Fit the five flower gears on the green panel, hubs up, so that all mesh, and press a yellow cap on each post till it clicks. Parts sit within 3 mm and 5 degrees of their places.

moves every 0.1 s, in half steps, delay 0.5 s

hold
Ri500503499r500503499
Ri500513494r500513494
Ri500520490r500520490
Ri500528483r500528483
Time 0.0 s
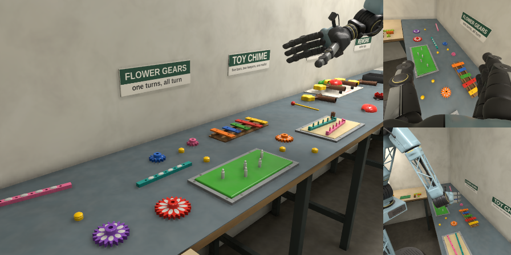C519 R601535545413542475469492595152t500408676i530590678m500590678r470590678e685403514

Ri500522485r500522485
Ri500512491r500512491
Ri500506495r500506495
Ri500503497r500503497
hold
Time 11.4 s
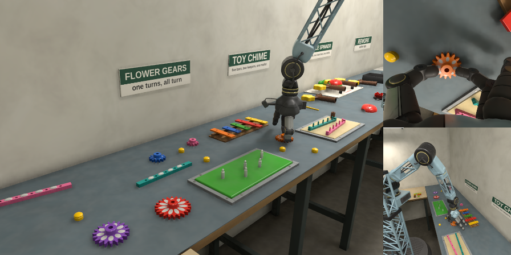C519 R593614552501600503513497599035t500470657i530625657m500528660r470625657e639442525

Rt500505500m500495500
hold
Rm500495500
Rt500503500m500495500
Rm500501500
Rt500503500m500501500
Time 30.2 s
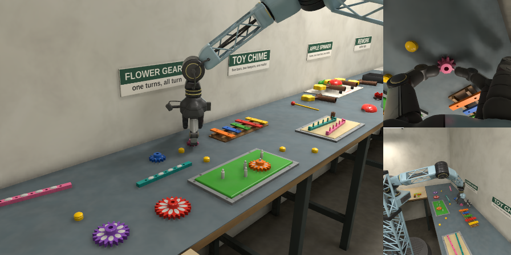C519 R501614539500600504496496600032t500472658i530622660m500526660r470622660e596477527

Rt500499500i500503497m500496499r500503497
Ri500500499r500500499
Ri500499501r500499501
Rt500500501i500499501m500496499r500499501
hold
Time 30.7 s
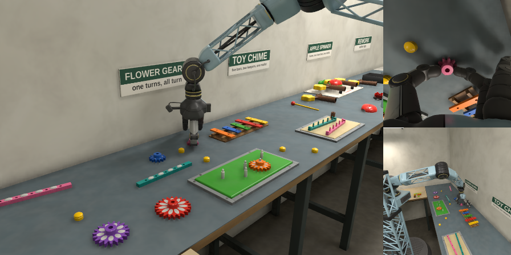C519 R501614539500600503496497600025t500476657i530621661m500524660r470621661e596478527

R502488499i500499500r500499500
R502464499
R508436489502496504500
R520420469506492508500t500502499i500495504r500495504
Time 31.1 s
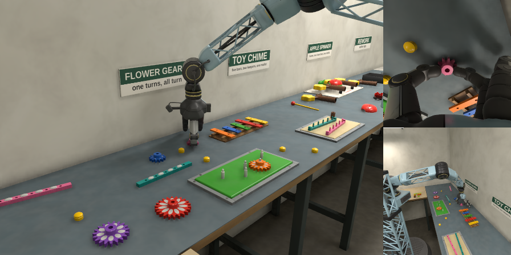C519 R501614539500600503496496600023t500475657i530618663m500522660r470618663e596479527

R538428448512486514500
R551452430517480518500
R557476420519478519500i500499501r500499501
R557490420518480517500
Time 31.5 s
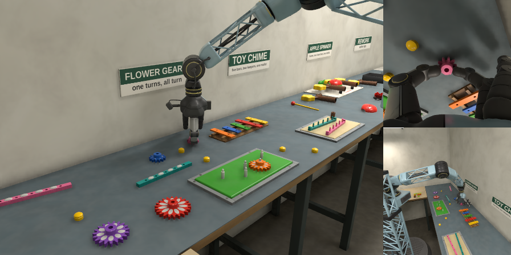C519 R501610539500600504496496600023t500475658i530616664m500521660r470616664e597477527

R553494422516480517500i500502498r500502498e496414450
R554496423512480514500t500502499i500503498r500503498e491426448
R556496422510480510500i500502499r500502498e497444461
R557498420504478498500i500499500r500499500
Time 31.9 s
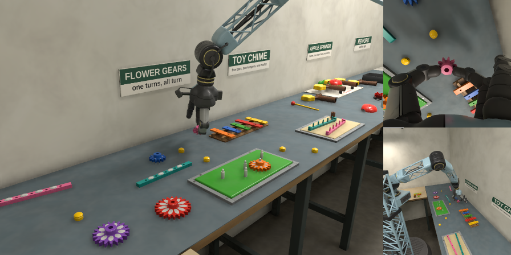C519 R509598528488599512486486598023t500475658i530612667m500521660r470612667e605458524

R557502420494478485500i500501499r500501499
R554506419489478474500i500500499e477470465
R554508414485476472500i500497502e480482475
R555506416485476472500e487494489
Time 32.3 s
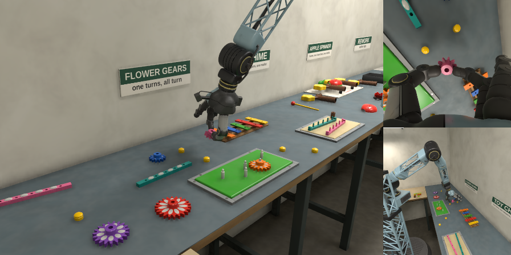C519 R521597511474594521473472592023t500475658i530615665m500521660r470616665e605437512

R552506420486476474500e494504501
R542510434489482479500
R528514455492488484500
R515512476495492491500
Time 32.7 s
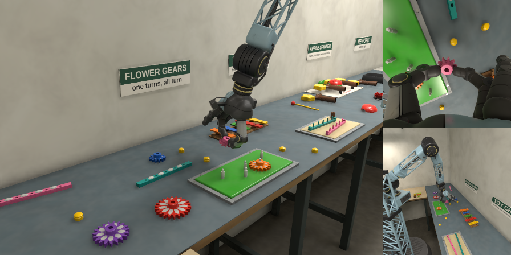C519 R531597496482597514458479588023t500475658i530614665m500521660r470612667e603432507

R503506489495496496500
hold
hold
hold
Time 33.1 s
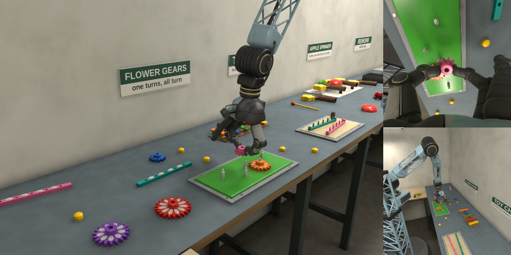C519 R542599481496600504443494582023t500475658i530610668m500521660r470613667e600433506

R500502500
R502504499
R504506498500498500500
R504510498
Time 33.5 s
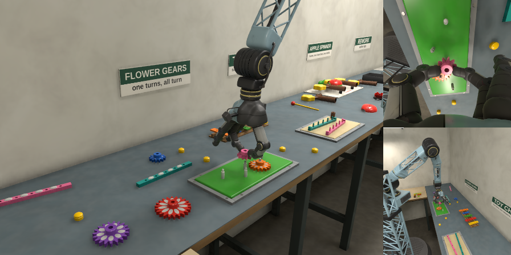C519 R542600479498600502442497581023t500475658i530610668m500521660r470613667e600434507

R502512499
R500512500
R500512500
R500512500
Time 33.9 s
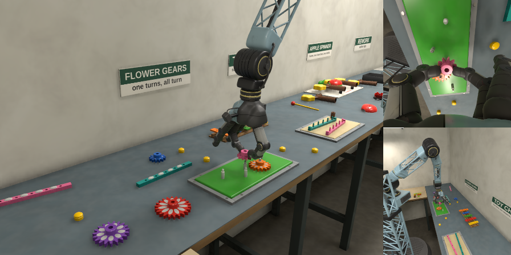C519 R543601479498600502442497581023t500475658i530610668m500521660r470613667e600434507

R500512500
R500512500
R500512500
R500512500
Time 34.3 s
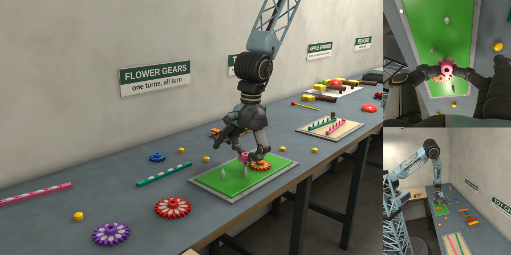C519 R543603479498600502441497581023t500475658i530610668m500521660r470613667e599436508

R500512500
R500512500
R500512500
R500512500
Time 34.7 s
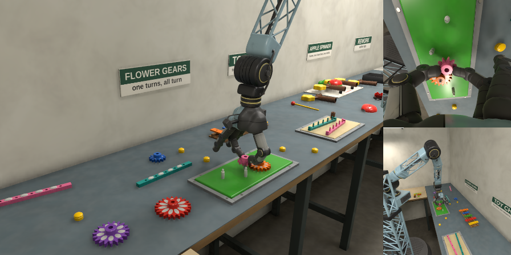C519 R543605479498600502441497581023t500475658i530610668m500521660r470613667e598438508

R500512500
R500512500
hold
hold
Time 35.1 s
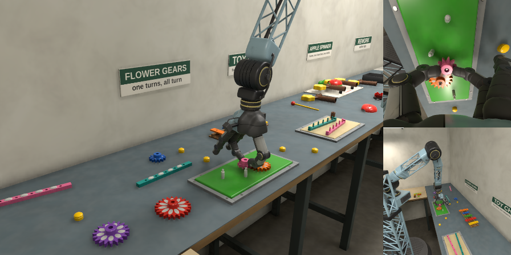C519 R543608479498600502441497581023t500475658i530610668m500521660r470613667e596439509

hold
Rm500499500r500502498
R500498500t500501500r500501500
R500496500t500499500m500501500
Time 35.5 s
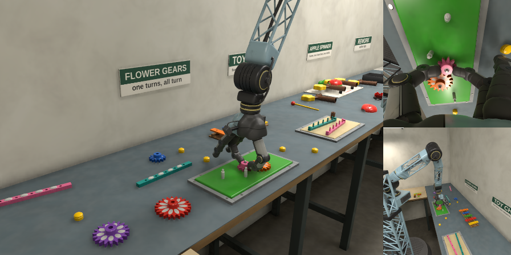C519 R543610479498600502441497581023t500475658i530610668m500521660r470613667e594442510

R500496500
Rt500498500m500501500r500500501
R500494500t500498500m500501500r500497502
R500472500t500495500m500504500r500499501
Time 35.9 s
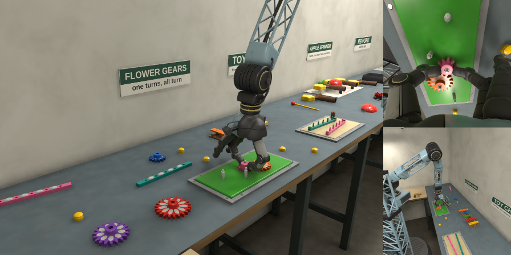C519 R543610479498600502441497581023t500475658i530610668m500521660r470612668e594442510

R494448501501502502500i500506495m500505500r500506495
R470442512505510509500t500497500i500510492r500506495
R441454520508518516500i500511491r500511491e503466476
R418472528509526520500i500508494r500510492
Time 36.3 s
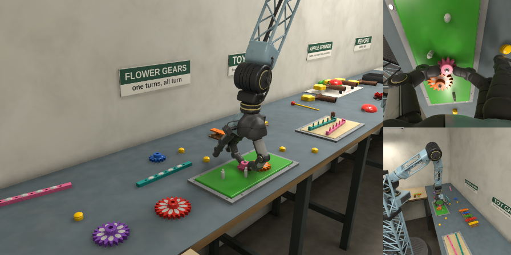C519 R543610479498600502441497581026t500474658i530610668m500523660r470614666e595441509

R408486531510528524500i500505496r500509493
R409494533510528527500i500503498e473508487
R408494531509526529500i500502499r500505496e479520502
R411496532506528528500r500505496e488532520
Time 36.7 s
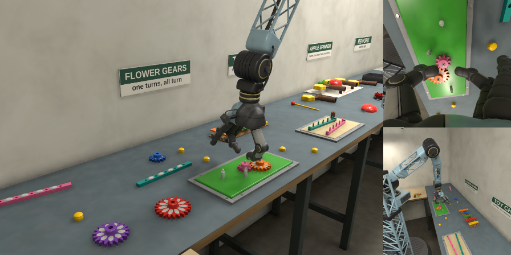C519 R539601481494600505445493583034t500470657i530617663m500527660r470612668e598435506

R411496532505526527500e488538524
R418502528499524514500e482540517
R426502526491520500500i500501499e484546522
R427502525488520490500e489562535
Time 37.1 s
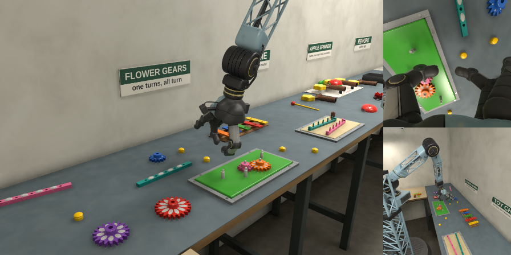C519 R521598487480597513464480591035t500469657i530624657m500528660r470620661e594433503

R425506529485522485500e484574538
R419506530484524483500i500502498e468580526
R410506530483524482500
R405506530484526479500
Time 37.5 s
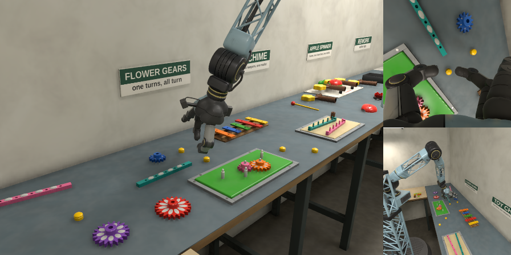C519 R504597493471594518483476596035t500469657i530623658m500528660r470624657e590440506

R411520532487526480500
R423538525490522481500
R452550517493514488500
R477548508i500503497
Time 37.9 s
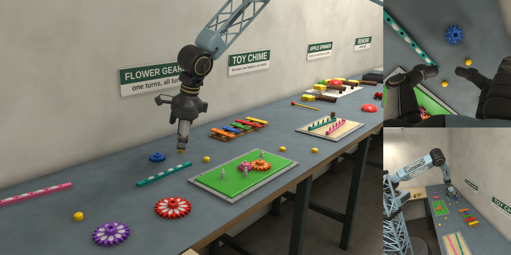C519 R488598499484598512496488599035t500469657i530623659m500528660r470625657e586453512

R497532504
R500512500
hold
hold
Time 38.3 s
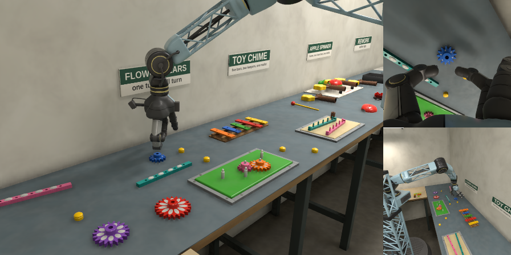C519 R472604504500600503512497599035t500469657i530623659m500528660r470625657e574473511

R502506499
R501512497
R501524497
R500528500t500502501i500502498m500498500
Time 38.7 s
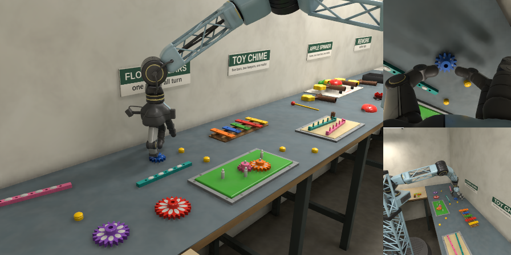C519 R471609505500600503513497599035t500469657i530622659m500528660r470625657e570480510

R501524502t500505501m500495500
R501512502t500505500
Rm500495499
Rt500503500m500495499
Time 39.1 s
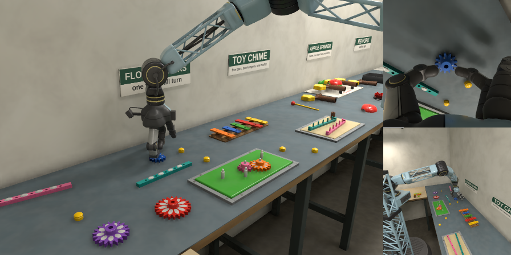C519 R471611504500600503513497599035t500469657i530622659m500528660r470625657e570481510

Rm500495500
Rt500502501m500501500
Rt500499500m500498499r500499501
Ri500500499m500497498r500496504
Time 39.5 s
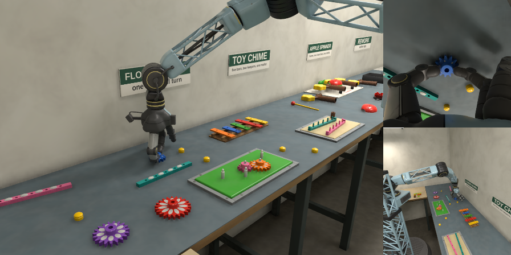C519 R471614504500600503513497599025t500474657i530621660m500522660r470625657e569483510

Rt500499500i500498502m500496498r500494505
Rt500500501i500498502m500496499
Ri500499501r500497503
R502488499
R502460499r500501499
R512434493504494503500t500502500
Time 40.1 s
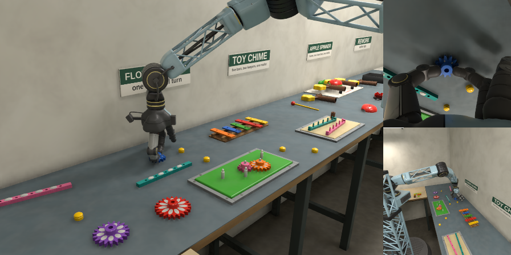C519 R471614505500600503513497599023t500475657i530621661m500521660r470624658e569483510

R532422483506484508500t500503499r500499501
R553434472509474513500i500499501r500498502
R564458468510470515500
R569480463511468517500r500500499
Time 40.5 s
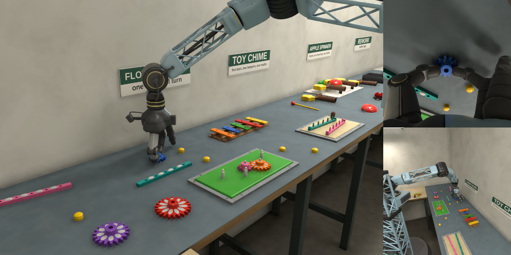C519 R471614505500600503513497599023t500474657i530618663m500520660r470616664e569483510

R571492462511466517500
R571492464513466516500r500500499
R571494464515466515500r500496503
R571496462516466514500
